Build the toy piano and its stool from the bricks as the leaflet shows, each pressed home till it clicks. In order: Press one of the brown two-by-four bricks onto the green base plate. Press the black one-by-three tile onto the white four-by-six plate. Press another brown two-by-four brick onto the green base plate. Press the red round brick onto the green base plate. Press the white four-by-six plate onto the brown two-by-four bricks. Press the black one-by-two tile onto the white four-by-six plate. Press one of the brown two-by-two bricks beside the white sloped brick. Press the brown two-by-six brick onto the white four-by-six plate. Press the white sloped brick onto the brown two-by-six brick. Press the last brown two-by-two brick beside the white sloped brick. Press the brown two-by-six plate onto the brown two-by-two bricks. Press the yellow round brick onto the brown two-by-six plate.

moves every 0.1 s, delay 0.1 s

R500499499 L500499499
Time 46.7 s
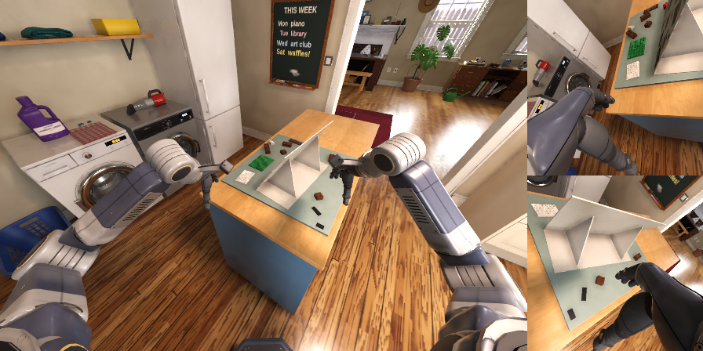C541 R562600351500600500499500600096t515488623i521606624m504606625r487607622l472604602e608595281 L459602349500600500501500400096t515512623i521394624m504394625r487393622l472396602e398589289

R500496499 L500497499
R500490499e500491501 L500490499e500491500
R500482499e500482500 L500482499e500482500
R500477498e500478501 L499477498e500478500
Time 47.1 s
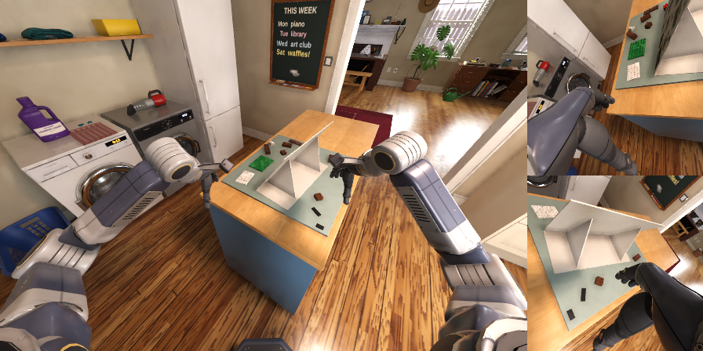C541 R562599351500600500499500600096t515488623i521606624m504606625r487607622l472604602e608595281 L459602349500600500501500400096t515512623i521394624m504394625r487393622l472396602e398589289

R499477498e499479502 L499477498e501479501
R499481499e499481500 L500480499e501481500
R500488499e499486498 L500488499e500487499
hold
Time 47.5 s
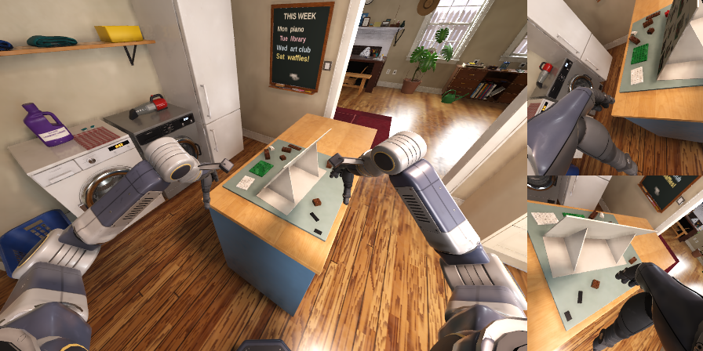C541 R562600351500600500499500600096t515488623i521606624m504606625r487607622l472604602e607595281 L459602349500600500501500400096t515512623i521394624m504394625r487393622l472396602e399589289

hold
hold
hold
L500499499
R503504497500499500500
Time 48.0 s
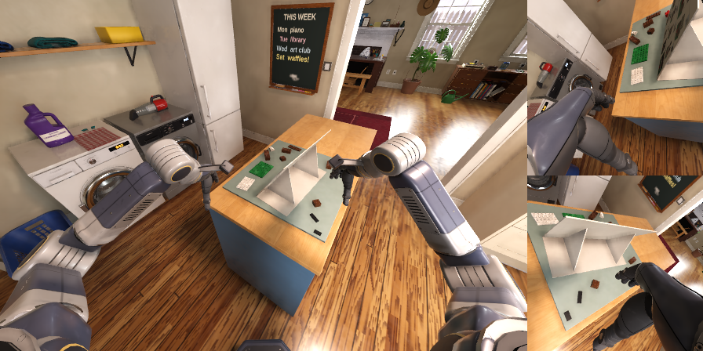C541 R562600351500600500499500600096t515488623i521606624m504606625r487607622l472604602e607595280 L459603349500600500501500400096t515512623i521394624m504394625r487393622l472396602e398589289

R511513492500496500500
R520523487500494500500
R526530484501492500500
R529534483501491500500
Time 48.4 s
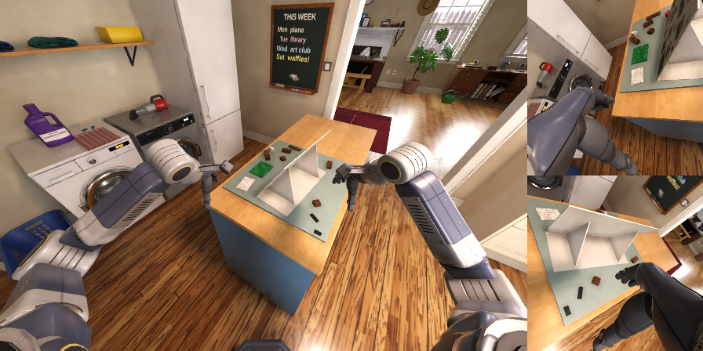C541 R569608347500600500492500600096t515488623i521606624m504606625r487607622l472604602e609604268 L459603349500600500501500400096t515512623i521394624m504394625r487393622l472396602e399589289

R529535482500491500500e497524457
R528535482500491500500
R528534483500490500500
R526531484500491500500
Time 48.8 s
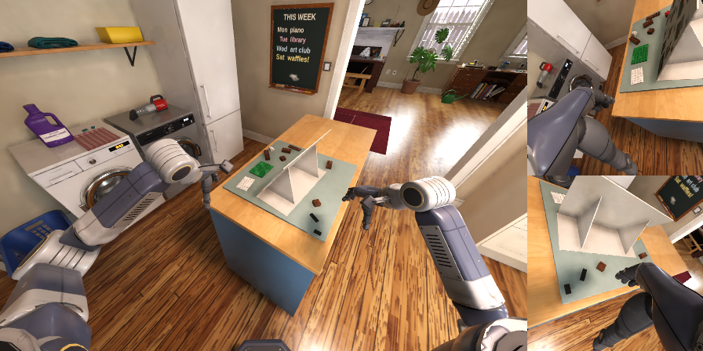C541 R581623340500600500478500597096t515488623i521606624m504606625r487607622l472604602e605614250 L459602349500600500501500400096t515512623i521394624m504394625r487393622l472396602e398589290

R521524487500494500500
R513515491500496500500
R505506496
R501501499
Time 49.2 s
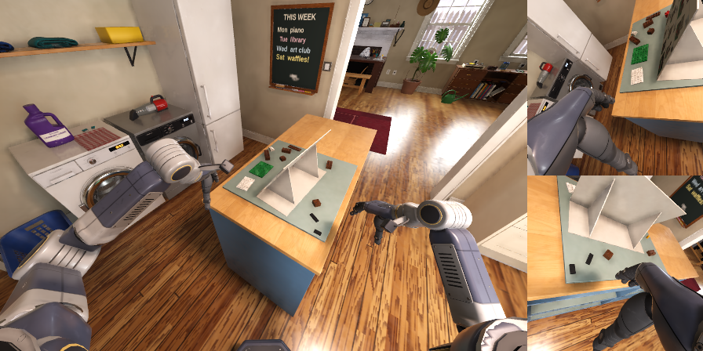C541 R589632336499600501470499595096t515488623i521606624m504606625r487607622l472604602e602618244 L459602349500600500501500400096t515512623i521394624m504394625r487393622l472396602e398589290

hold
hold
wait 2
R499498498
hold
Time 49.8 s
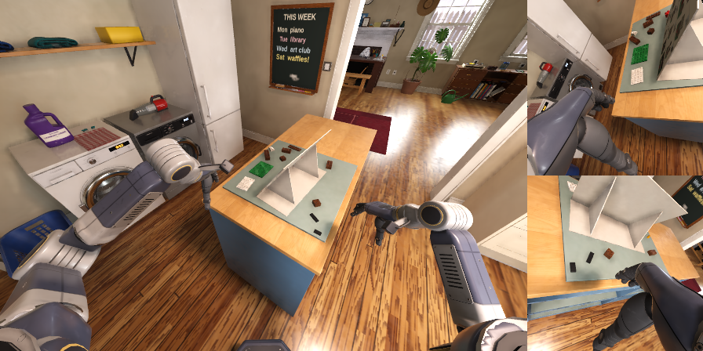C541 R589633335499600500469500595096t515488623i521606624m504606625r487607622l472604602e602618243 L459602349500600500501500400096t515512623i521394624m504394625r487393622l472396602e398589290

R500499498
hold
hold
R496485501
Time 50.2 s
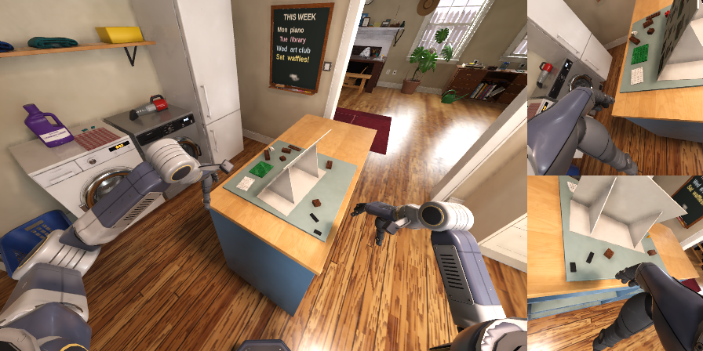C541 R589632335500600500469500595096t515488623i521606624m504606625r487607622l472604602e602618243 L459602349500600500501500400096t515512623i521394624m504394625r487393622l472396602e398589290

R493470504500501500500e516483515
R490460506500503499500e521477521
R489454506500503500500e521474526
R488452507500503500500e519471530
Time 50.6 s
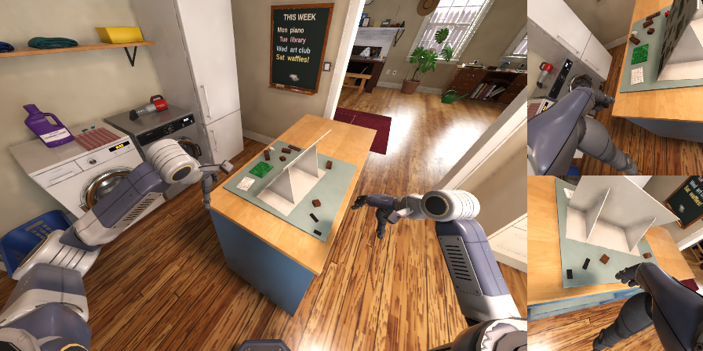C541 R586619337500600500472500596096t515488623i521606624m504606625r487607622l472604602e610609252 L459602349500600500501500400096t515512623i521394624m504394625r487393622l472396602e398589290

R488451507500503500500e516468531
R489451506500503500500e513466531
R490453506500503500500e510466530
R491462505500502500500e507471525
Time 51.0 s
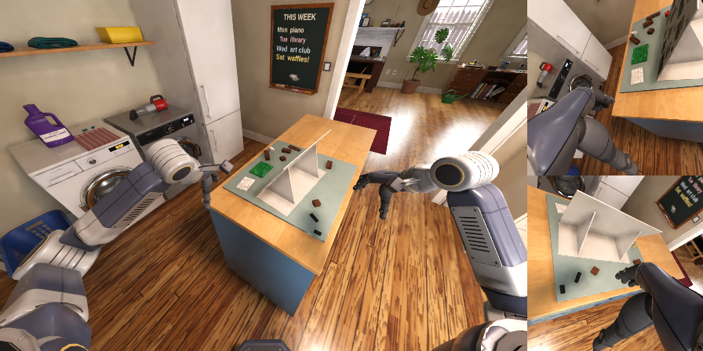C541 R582598341500600500477500597096t515488623i521606624m504606625r487607622l472604602e616594265 L459603349500600500501500400096t515512623i521394624m504394625r487393622l472396602e398589289

R493472503500502500500e504478518
R496484501
hold
hold
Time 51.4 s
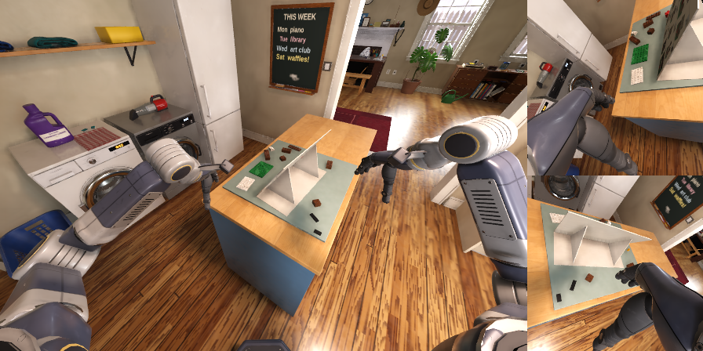C541 R579587342500600500479500598096t515488623i521606624m504606625r487607622l472604602e618588269 L459602349500600500501500400096t515512623i521394624m504394625r487393622l472396602e399589289

R500500499
hold
hold
R499500499
hold
R500500499
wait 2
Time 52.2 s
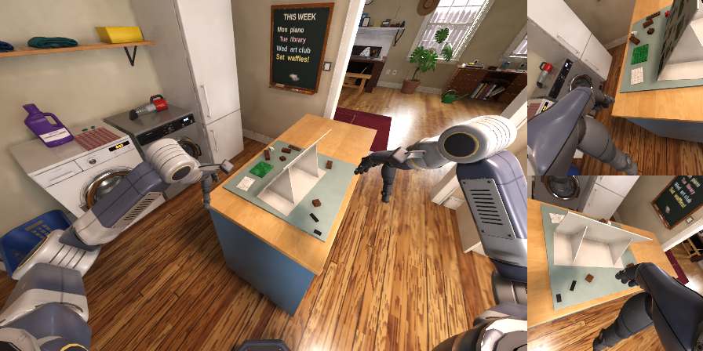C541 R579588343500600500479500598096t515488623i521606624m504606625r487607622l472604602e617588270 L459602349500600500501500400096t515512623i521394624m504394625r487393622l472396602e398589289

hold
B500498502
B499492509
B498484518
B498475528
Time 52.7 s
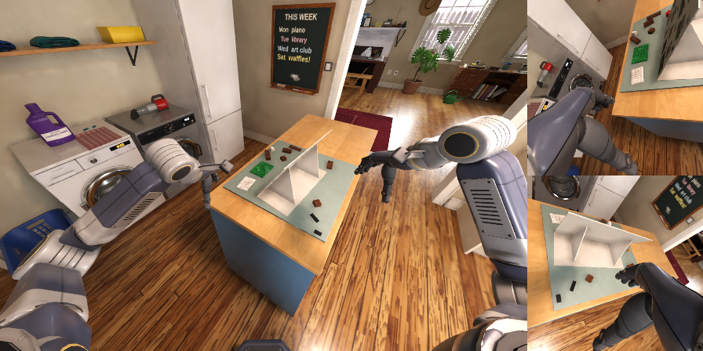C541 R579587343500600500479500598096t515488623i521606624m504606625r487607622l472604602e618588269 L459602349501600500501500400096t515512623i521394624m504394625r487393622l472396602e399589289

B498466537
B497459545
R503501499500500501500 B497453552
R501500499 B497448558
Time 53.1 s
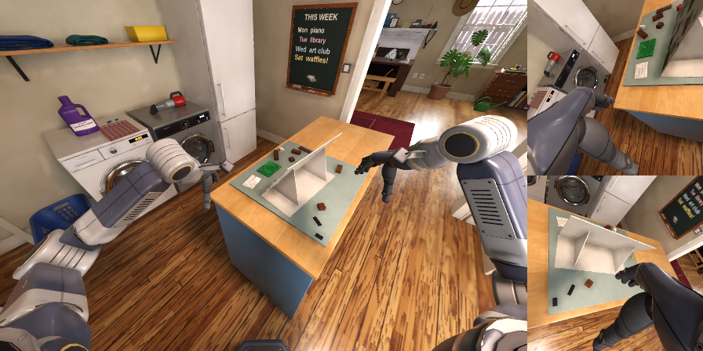C541 R579587343500600500479500598096t515488623i521606624m504606625r487607622l472604602e620589272 L459602349500600500501500400096t515512623i521394624m504394625r487393622l472396602e400589287

B498443563
B498440567
B497438569
B497437570
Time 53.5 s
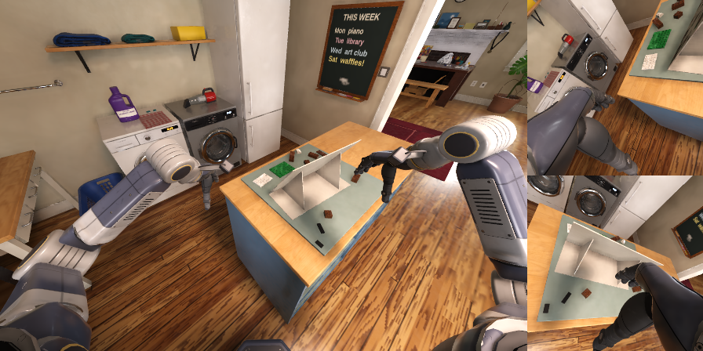C541 R579587343500600500479500598096t515488623i521606624m504606625r487607622l472604602e620588273 L459602349500600500501500400096t515512623i521394624m504394625r487393622l472396602e400589287

B498437570
B498439568
B497442565
B497446560
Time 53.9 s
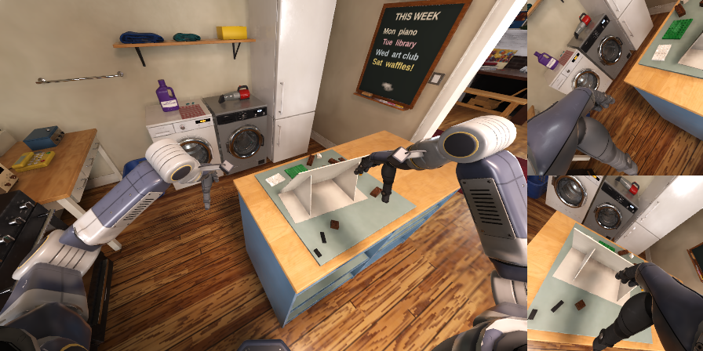C541 R579588343500600500479500598096t515488623i521606624m504606625r487607622l472604602e619588273 L459602349500600500501500400096t515512623i521394624m504394625r487393622l472396602e399589287

B497451555
B497457548
B498463541
B498471532
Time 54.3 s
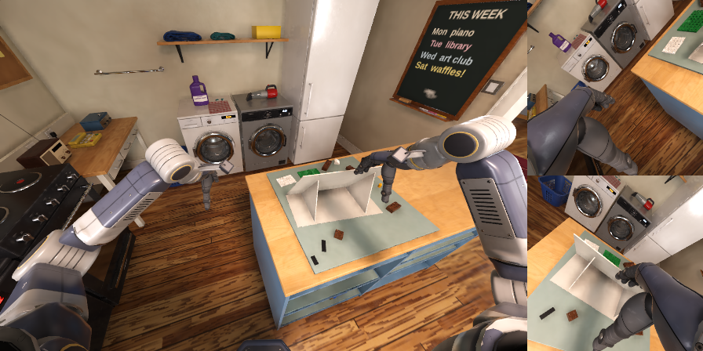C541 R579588343500600500479500598096t515488623i521606624m504606625r487607622l472604602e618588271 L458602349500600500501500400096t515512623i521394624m504394625r487393622l472396602e398589288

B498480523
B499488514
B500494507
B502489510
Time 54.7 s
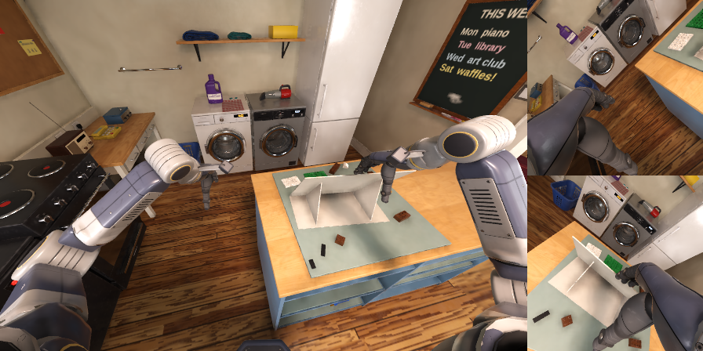C541 R579588343500600500479500598096t515488623i521606624m504606625r487607622l472604602e616588270 L458602349500600500501500400096t515512623i521394624m504394625r487393622l472396602e397589289

B506476522
B509463535
B511455542
B512453543
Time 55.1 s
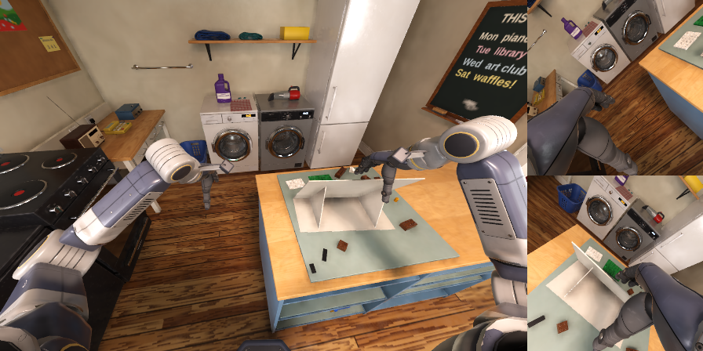C541 R580587343500600500479500598096t515488623i521606624m504606625r487607622l472604602e621589272 L460602349501600500501500400096t515512623i521394624m504394625r487393622l472396602e402589289

B511458539
B508468530
B504483517
hold
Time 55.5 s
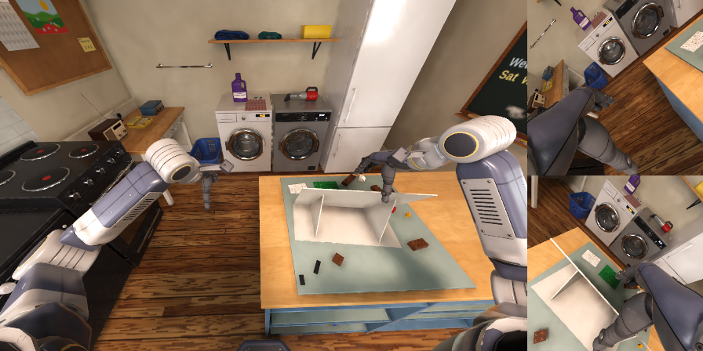C541 R578588342499600500479500598096t515488623i521606624m504606625r487607622l472604602e615588270 L458602349500600500501500400096t515512623i521394624m504394625r487393622l472396602e396589288

hold
hold
hold
hold
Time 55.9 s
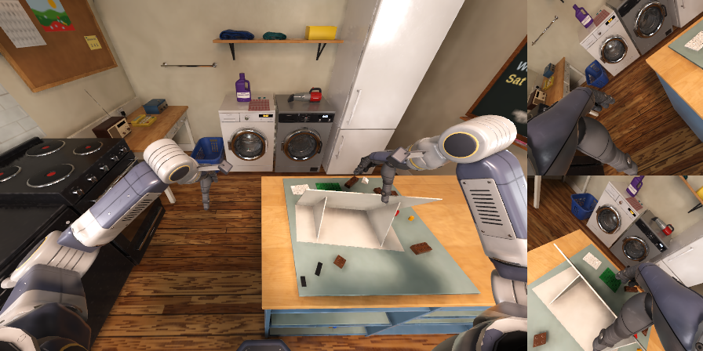C541 R579587343500600500479500598096t515488623i521606624m504606625r487607622l472604602e619589270 L459602349501600500501500400096t515512623i521394624m504394625r487393622l472396602e400589290

hold
hold
hold
hold
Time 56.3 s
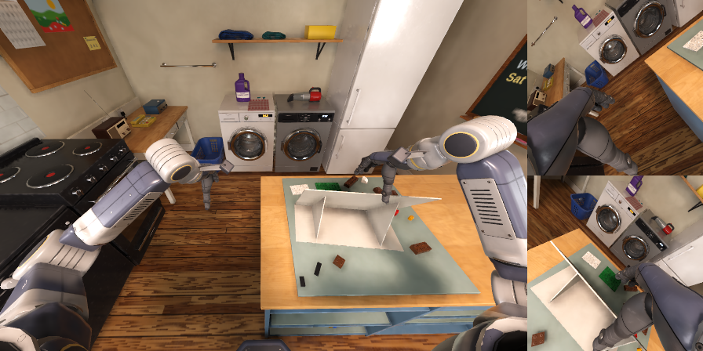C541 R579588343500600500479500598096t515488623i521606624m504606625r487607622l472604602e617588269 L459602349500600500501500400096t515512623i521394624m504394625r487393622l472396602e398589289

hold
hold
Ri501500500r500492501l500499501
Ri502500500m501500500r500462496l502480507
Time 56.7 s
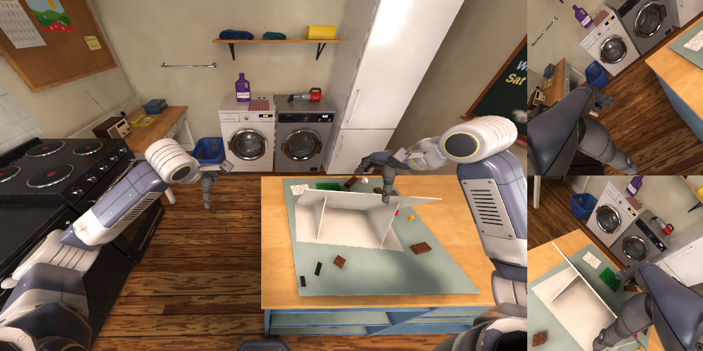C541 R579587343500600500479500598096t515488623i521606624m504606625r487607622l472604602e617589270 L459602349500600500501500400096t515512623i521394624m504394625r487393622l472396602e399589290

Rm502500500r502437471l505448498
Ri502500500m502500500r502446450l507437471
Rr502473451l505458452
Rr501495473l502487461
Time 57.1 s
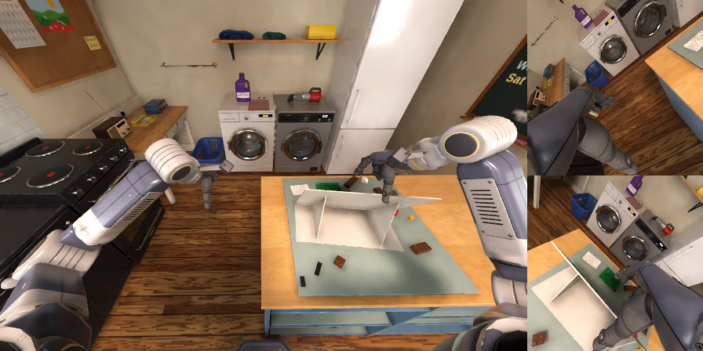C541 R579588343500600500479500598096t515488623i523605624m506606625r489545595l477552600e617588269 L459602349500600500501500400096t515512623i521394624m504394625r487393622l472396602e398589289

Rl500500482
Rr500501497
R506496498t500508501i500489501m500492500l501500498
R518489496t500512501i500485501m500488500r500500499
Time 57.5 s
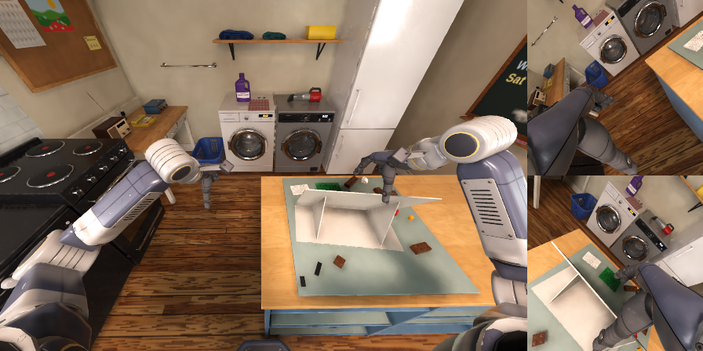C541 R579588343500600500479500598096t515488623i524605624m506606625r490540567l478538561e617588269 L459602349500600500501500400096t515512623i521394624m504394625r487393622l472396602e398589289

R531488494t500512501i500487500m500488500
R543493493t500512500i500489500m500488500
R549498492t500513500i500488500m500488500
R551500492t500513500i500488500m500488500e506498483
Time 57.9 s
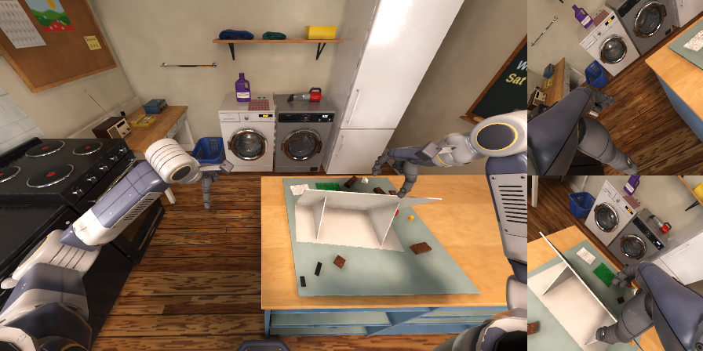C541 R595584341500600500479500598070t515504624i524587625m506590625r490540567l479539560e620587263 L459602349500600500501500400096t515512623i521394624m504394625r487393622l472396602e398589289

R551500492t500511500i500495500m500489500e507495483
R550499492t500504500i500497500m500495500e506493487
R549499492t500503500m500496500e505492490
R550499492t500502500i500497500r500500499
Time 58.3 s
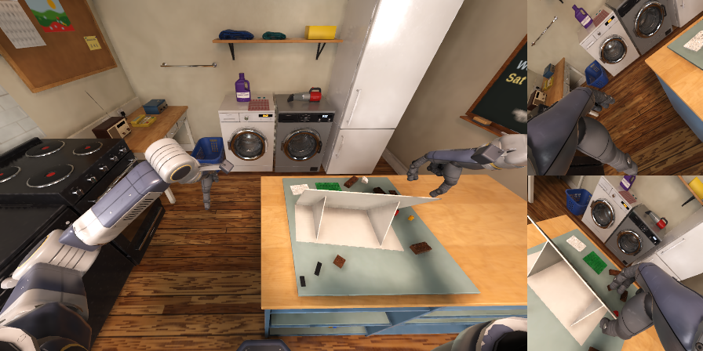C541 R618584338499600500479500598049t515515624i524578625m506579625r490540567l479539560e623585256 L459602349500600500501500400096t515512623i521394624m504394625r487393622l472396602e398589290

R550499492t501515498i499491499m500492498r500500497l500501498
R550500492t500504500i500497500m500498500r500500499l500501500
R547507493t500498500i500502500m500501500r500500501
R542518494l500500501
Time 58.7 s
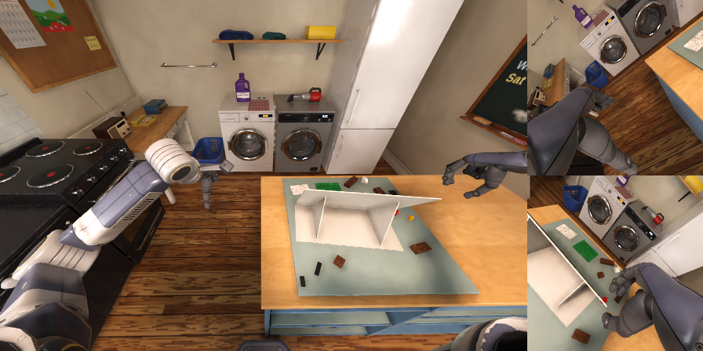C541 R640585335499600500479500598035t516523624i523573625m506574625r490540565l479540559e624581255 L459602349500600500501500400096t515512623i521394624m504394625r487393622l472396602e398589290

R531531495e499506496
R518542496500500499500e496517493
R507548497e493525493
R502550498e491527493
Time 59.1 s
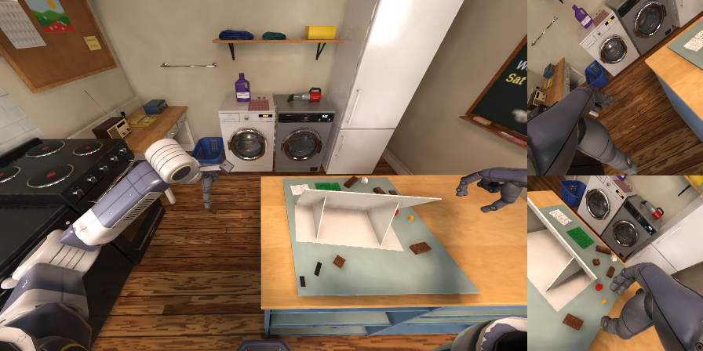C541 R653600333499600500479500598045t515517624i524577625m506577625r490540566l479540560e622587253 L459602349500600500501500400096t515512623i521394624m504394625r487393622l472396602e398589290

R500550499
R499550499
R499550499
R500550498
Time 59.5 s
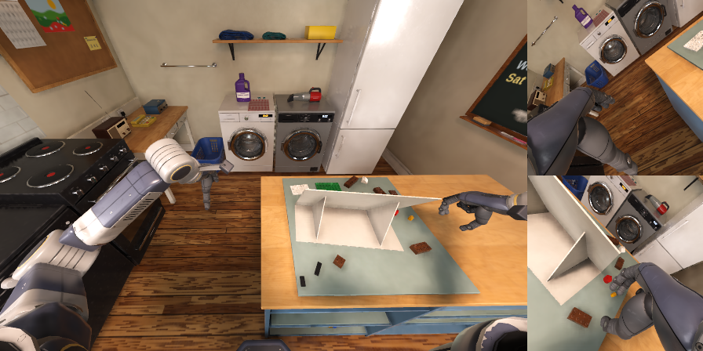C541 R653623333500600500479500598045t515517624i524577625m506577625r490540566l479540560e617599251 L459602349500600500501500400096t515512623i521394624m504394625r487393622l472396602e398589290

R500549499500499499500
R500549499e490514500
R499542499e492511500
R500530498
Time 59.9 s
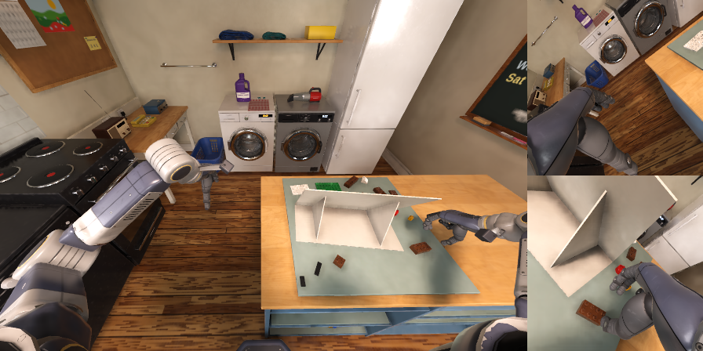C541 R654646333500600500478500598045t515517624i524577625m506577625r490540566l479540560e613605251 L459602349500600500501500400096t515512623i521394624m504394625r487393622l472396602e398589289

R499517499
R499506499
hold
hold
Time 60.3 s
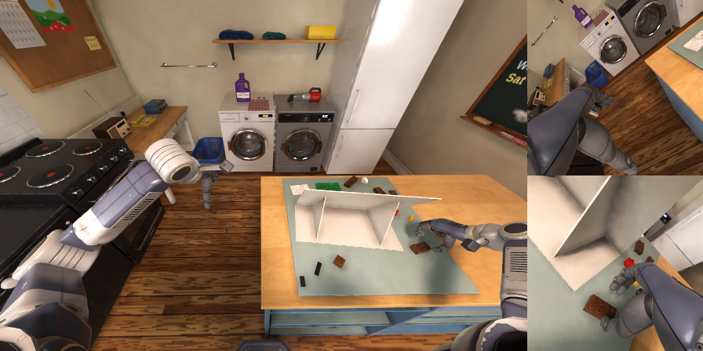C541 R654652333500600500478500598045t515517624i524577625m506577625r490540566l479540560e612607251 L459602349500600500501500400096t515512623i521394624m504394625r487393622l472396602e398589290

hold
hold
R499498499
hold
R499498499
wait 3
R501508499
R502518499
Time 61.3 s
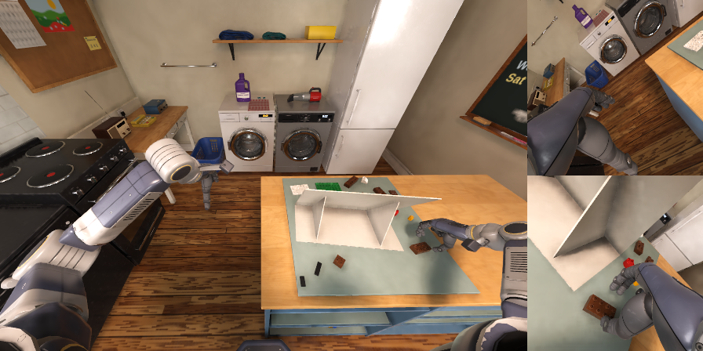C541 R654652333500600500478500598045t515517624i524577625m506577625r490540566l479540560e612607251 L459602349500600500501500400096t515512623i521394624m504394625r487393622l472396602e398589290

R501521499
R500519499
R499516499
R499512499
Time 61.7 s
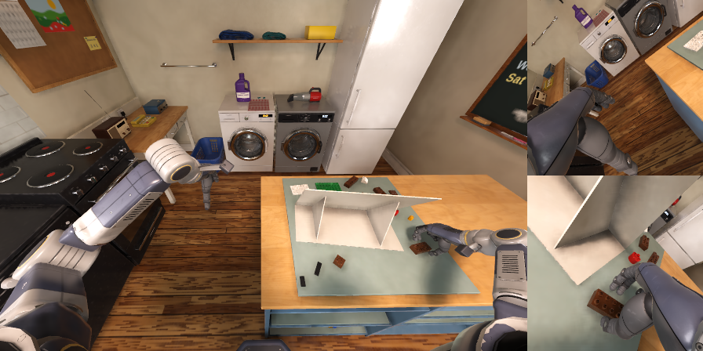C541 R655662333500600500478500598045t515517624i524577625m506577625r490540566l479540560e610608253 L459602349500600500501500400096t515512623i521394624m504394625r487393622l472396602e398589289

R499508499
R499506499
R499503499
hold
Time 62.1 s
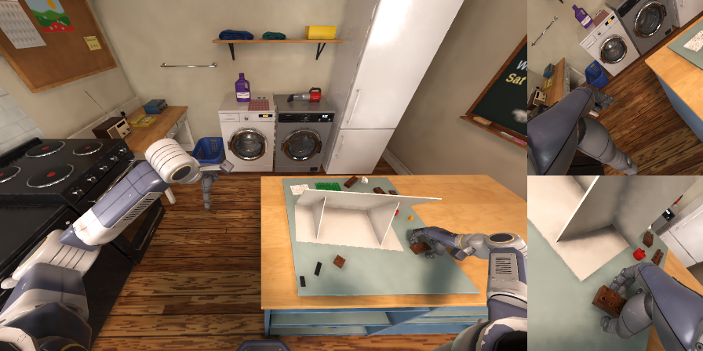C541 R655666333500600500478500598045t515517624i524577625m506577625r490540566l479540560e610609254 L459602349500600500501500400096t515512623i521394624m504394625r487393622l472396602e398589290

hold
R499501499
R499502499
hold
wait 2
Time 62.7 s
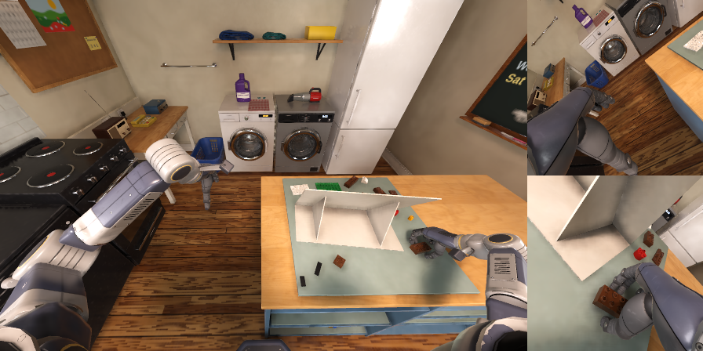C541 R655666333500600500478500598045t515517624i524576625m506577625r490540566l479540560e610609254 L459602349500600500501500400096t515512623i521394624m504394625r487393622l472396602e398589290

R500497499500501501500
R500492500t500505500i500497500m500496500
R500492500i500495500
Rt500505500m500495500
R499498499t500504500i500495500m500496500
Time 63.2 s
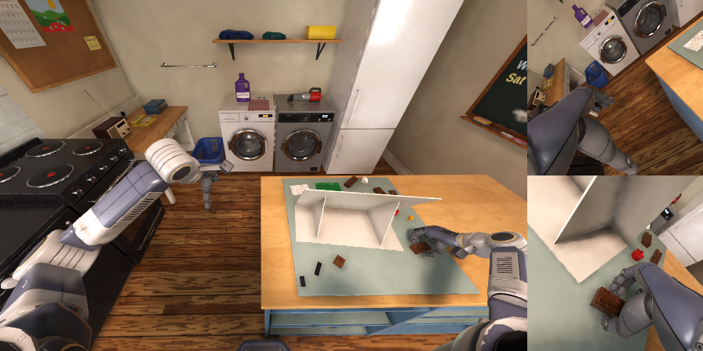C541 R655664333499600500479500598039t515520624i524574625m506574625r490540566l479540560e610608254 L459602349500600500501500400096t515512623i521394624m504394625r487393622l472396602e398589289

Rt500504500i500495500m500496500
Rm500496500
Rt500503500i500495500m500496500
Rt500499500i500501500m500495500
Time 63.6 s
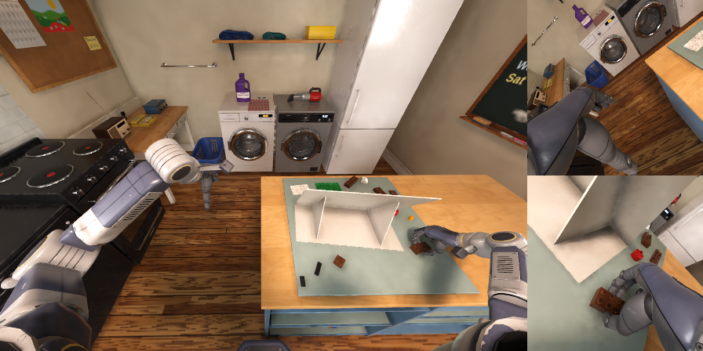C541 R655663333499600500479500598030t515524624i524568625m506569625r490540566l479540560e610608254 L459602349500600500501500400096t515512623i521394624m504394625r487393622l472396602e398589290

Rt501515496i499493498m500494498r500500498l500500499
Rt503531489i498486495m500488494r500500497l500500497
R499498499t505542481i497479493m499482491l501500497
R499488499t504540482r500500497
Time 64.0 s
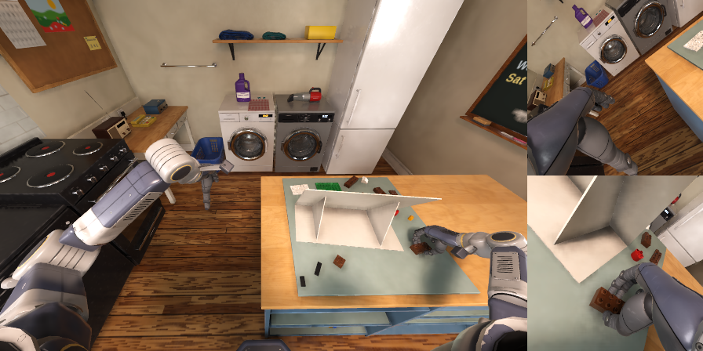C541 R655663333499600500479500598026t516527624i523567625m506567624r490540564l478540557e610608254 L459602349500600500501500400096t515512623i521394624m504394625r487393622l472396602e398589290

R499477499i498479493m499481492r500500497l501501498
R499471499i498478492l501500498e507493494
R499471499r500500497l500500498
R499481499l500500498
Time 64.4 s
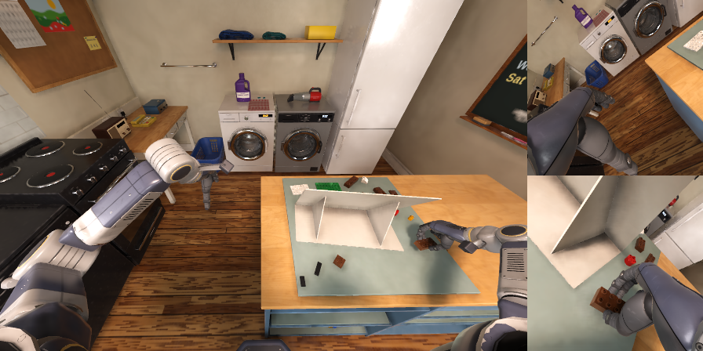C541 R655652333500600500479500598025t515527624i523567625m505567625r490540561l479540555e612606252 L459602349500600500501500400096t515512623i521394624m504394625r487393622l472396602e398589290

R499493499r500501497l500500498
hold
Rr500501498l500501498
hold
Li499500500m500507500r500502500
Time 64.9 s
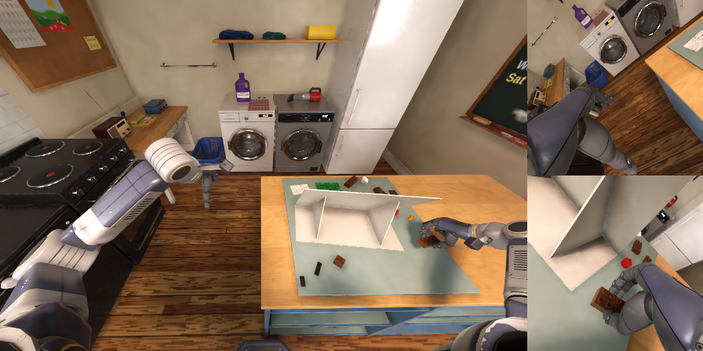C541 R655651333499600500479500598025t515527624i523567625m505567625r490541557l478541552e613605252 L459602349500600500501500400096t515512623i521394624m504394625r487393622l472396602e398589290

Rr500501499l500501499 Li497500500m500533494r500520501l501508504
Li495500500m501555473r501552487l503537506
Li495500500m502551457r502562458l507561486
Rt503539482r499501499 Lm502528460r502542447l506554460
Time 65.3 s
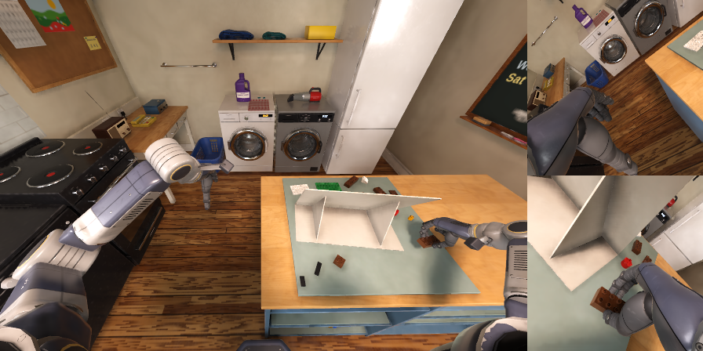C541 R655651333499600500479500598025t515527624i523567625m505567625r490542557l478542551e613605252 L459602349500600500501500400076t515512623i516395624m505448600r488445607l474434607e398589290

Lr502515460l505527455
Lm500502492r501502486l501504473
R499499499 Lm500501495r500500498l500500491
Lr500500498
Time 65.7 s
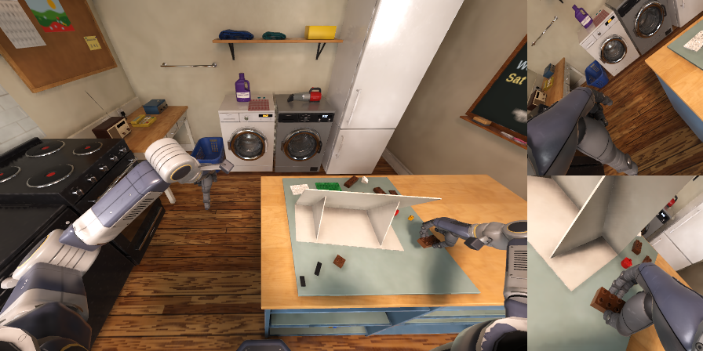C541 R655651333499600500479500598025t515527624i523567625m505567625r490542556l478542551e613605252 L459602349500600500501500400072t515512623i515395624m506456577r490460569l479461563e398589290

L503502497500499500500t500494502i500512502r500499497l500500496
L513508493500495499500t500488501i500517498
L524515489501492498500t500489501i500516496
L533521485501489498500t500489499i500512487
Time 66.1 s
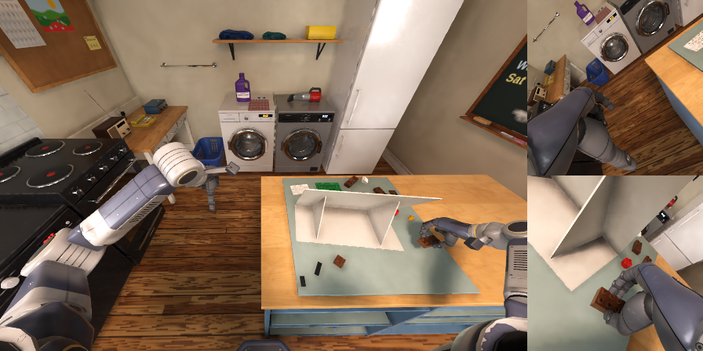C541 R655651333500600500479500598025t515527624i523567625m505567625r490542556l478542551e613605252 L463605347501600500506500400056t515504625i515410624m506457575r490460567l479461560e400590291

L537524483501487498500t500491495i501512485
L539524482501486498500t500489488i501511488e533511516
L539524482501486497500t500488484i501510495e536510515
L538525482501486497500t500490487i501508499e538512513
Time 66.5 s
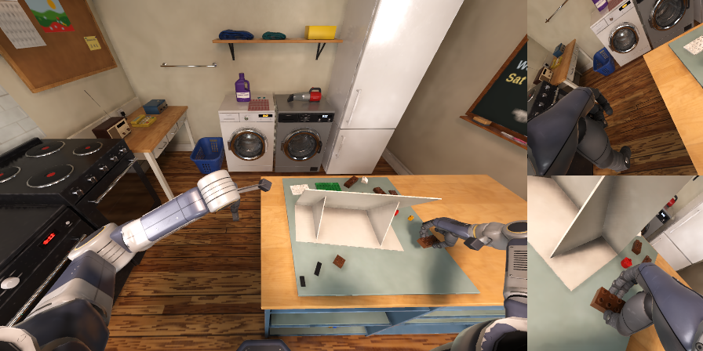C541 R655651333500600500479500598025t515527624i523567625m505567625r490542556l478542551e612606252 L482617340505600502529501404032t516488614i516426608m506457575r490460566l479461559e416597298

L538525482501486497500t501489493e541513510
L539524483500487497500t501491497
L539525483500487498500t500497498i501505498m500500499r500500499e544510506
L538525482501486498500t500504500i500501500e541497511
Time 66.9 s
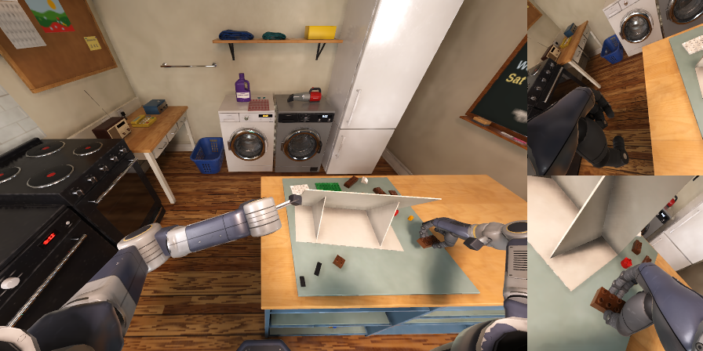C541 R655651333500600500479500598025t515527624i523567625m505567625r490542556l478542551e612606252 L500628332508600504548500412018t516477606i517432607m506457574r490460566l479461559e435602302

L539524482502486498500t500499500e540488513
L539524483502486498500i500498501m500500501e543488509
L539524482502486497500t501495500i500499500e546494502
L538524482502487497500t501495498i501506498m500500499e547501494
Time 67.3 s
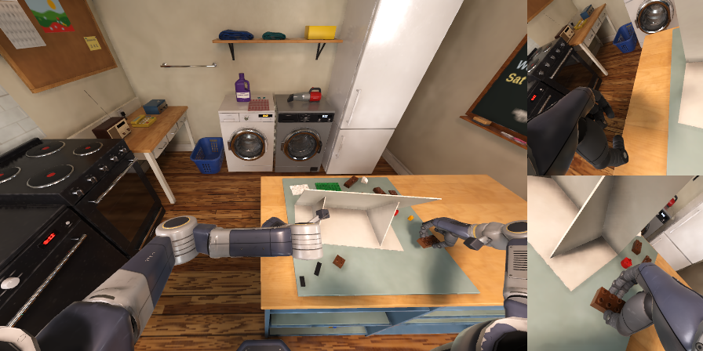C541 R655651333500600500479500598025t515527624i523567625m505567625r490542556l478542551e612606252 L517640325509599509566501425017t517476607i517432608m506457574r490460566l479461559e454598305

L538524482502487498500t501499500i500499500m500499500e548506487
L539524482502486498500i500499500e549505483
L539524482502487497500t500501501m500500501
L538523482502487497500
